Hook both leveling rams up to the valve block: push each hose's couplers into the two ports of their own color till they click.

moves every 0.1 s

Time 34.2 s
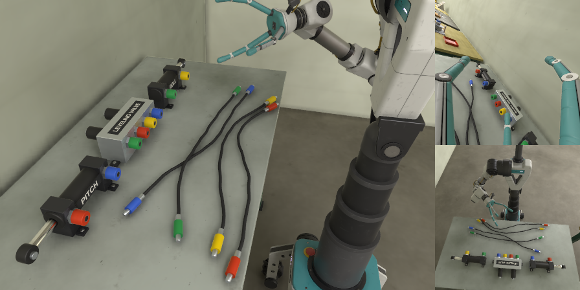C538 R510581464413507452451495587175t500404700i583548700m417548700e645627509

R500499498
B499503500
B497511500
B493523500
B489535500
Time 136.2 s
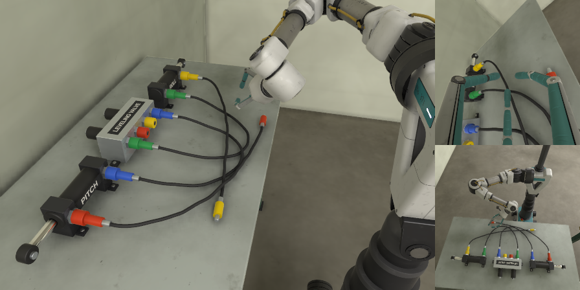C538 R526637489477556580523583448039t500474699i522513699m478513699e581563506

R529504454495528502500e418460458
R530511455494529503500e433479462
R526520463494529503500e452499470
R519528474494529502500e473517487
R511528487494524502500
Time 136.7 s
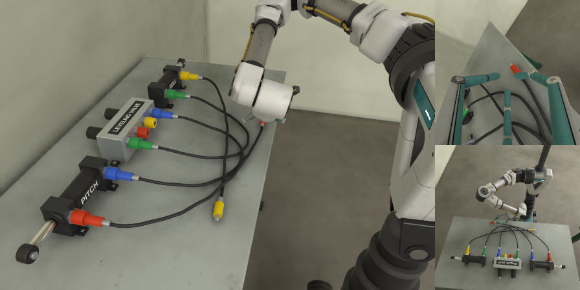C538 R538644473508562578495579439039t500474699i522513699m478513699e553556491

R506522496496518502500
R502513500497510501500
hold
hold
R501499498500500500500
hold
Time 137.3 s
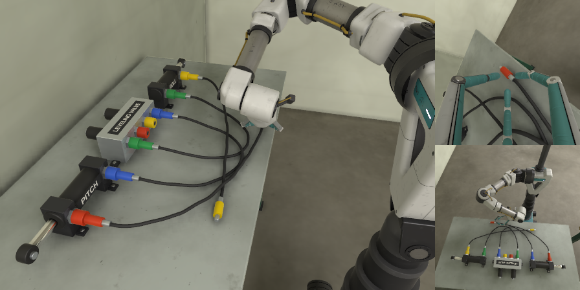C538 R539650473516564575486577437039t500474699i522513699m478513699e553560492

hold
R501501501
R501503504
R502508511
R502512517
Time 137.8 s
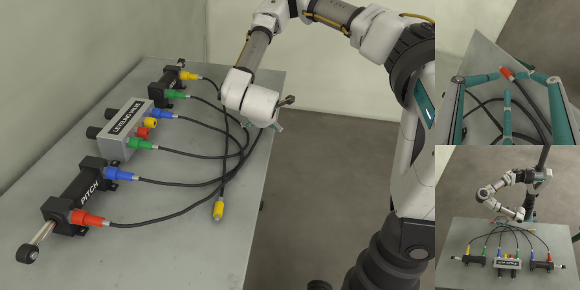C538 R539651475516564575486577437039t500474699i522513699m478513699e554561493

R503515521
R504516521
R504514517
R504511514
R502508510
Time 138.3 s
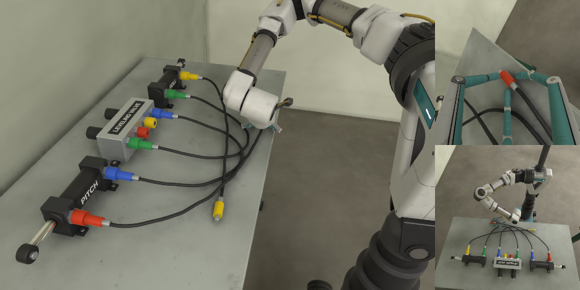C538 R541658483516564575486577437039t500474699i522513699m478513699e560564497

R502505506m501500500
R501503503t500504500i496498500m504498500
R501503501
R501503500t500504501m504499501
Rt500504500i497500501m504500501
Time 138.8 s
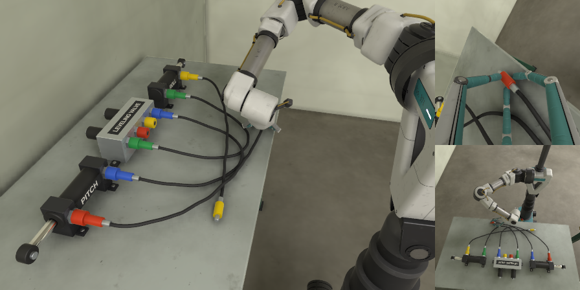C538 R541660485516564575486577437028t500479700i518508698m482508699e561564498

Rt500505500i497500501m504500501
Rt500506500i496501501m505500500
Rt500501500i496500501m505500500
Rt500503499i497501500m503500499
Rt500517494i481491493m520491492
Rt500530488i466483483m535482483
R500496499t500536484i457478476m543477476
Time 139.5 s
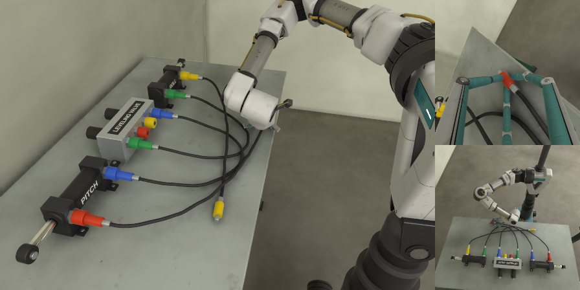C538 R541660485516564575486577438018t500484698i514505699m486506699e561565498

R498490499m543477476e503491501
R494478500t500532486m543477475
R489464501t500528489i457478476m543475475
R483451503500501500500t500527489i457478475m544475474
R477444506
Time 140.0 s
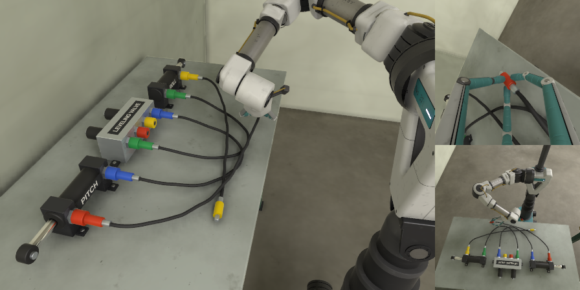C538 R537647486516564575486577437015t500488697i514506699m486506699e564558498

R467446511500500500500e512471500
R459452514501498500500
R451462518501494500500t500527489i456479475m544476474
R447471521501488500500
R445480523501481501500
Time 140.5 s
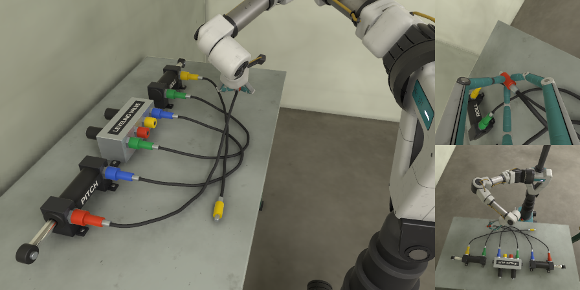C538 R517630494510564576491577436015t500488696i514506699m486506699e566548497

R444486524502476501500e509490502
R443491517502473501500e508491502
R442494506502471501500t500526490i455480475m545476474e503494500
R448498486501470501500e498497498
R456502466501471501500e492496495
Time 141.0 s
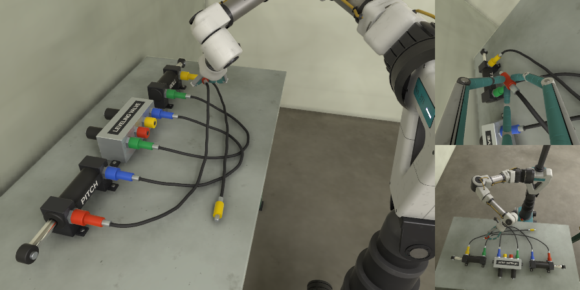C538 R490627498479563575516578439015t500488697i514506699m486506699e567544497

R468505449501471501500i455480474m545477474
R477506440501471501500
R483507437501471501500e488500493
R485507437500471501500e489499493
R485510438500471501500e488499492
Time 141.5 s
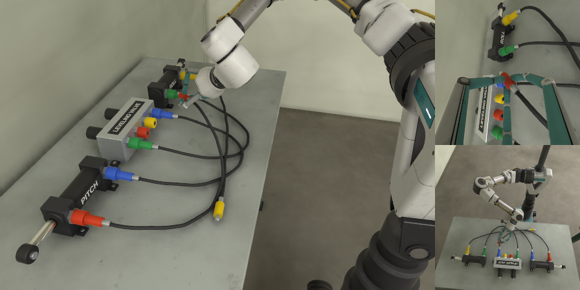C538 R478630472449561560539579453015t500488697i514506699m486507699e560543492

R484513440500472501500t500525491i454481474m545478474e486501491
R484521447501472501500
R485528457501472501500
R488533471501472501500
R491533486500473501500e522529523
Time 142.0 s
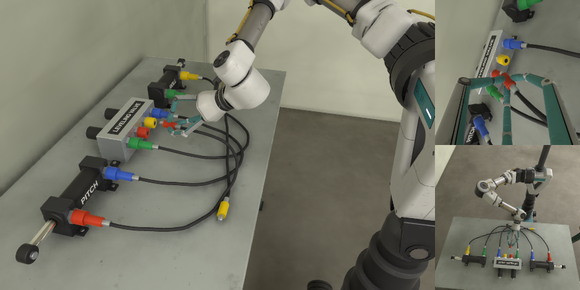C538 R469641451428560535554580474015t500488697i513507699m486507699e555546490

R495527495500477500500e530529527
R498519501500483500500i454481473m546479474e530526525
R499509501500490501500e521516515
Re511508508
hold
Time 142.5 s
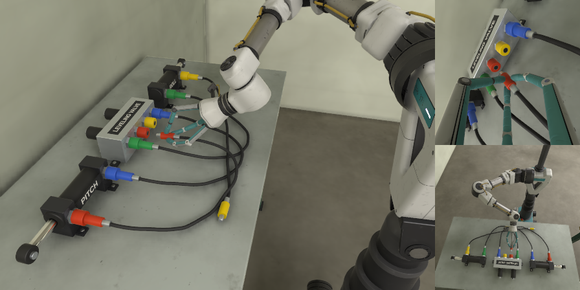C538 R467648450422559520557580485015t500489697i513507699m486507699e564555498

Rt500523491i453482473m546479474
hold
hold
hold
R496499500501500502500e502507502
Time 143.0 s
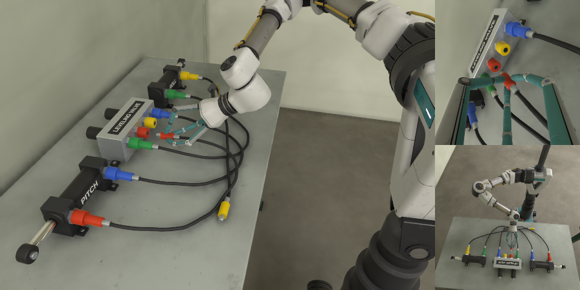C538 R467648450422559520557580485015t500489697i513507699m486507699e565555498

R491500501502501504500e499514502
R487500502502501504500e499518502
R486500501501501504500t500522492m547480473e499517502
R488498501e500510501
R491499501
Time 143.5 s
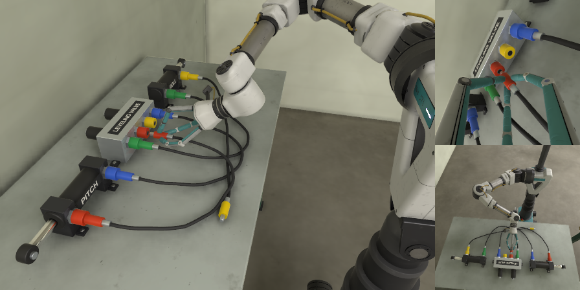C538 R462648452419555522553583486015t500488697i513507699m486507699e563560498

R492498501
R492499501
R492499501
R491499501
R489499502t500521493i453482473
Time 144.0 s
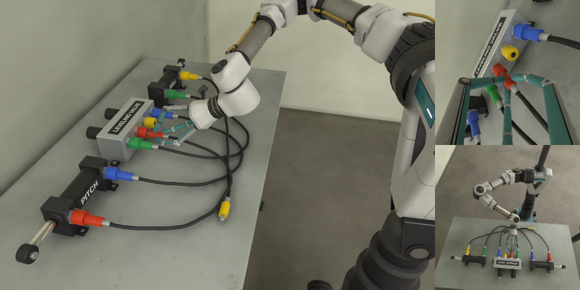C538 R458648452419555522553584486015t500489697i513508699m486508699e562561498

R487499503
R488499503
R487499503
Rt500518494
Rt500527487i459475477m543474476
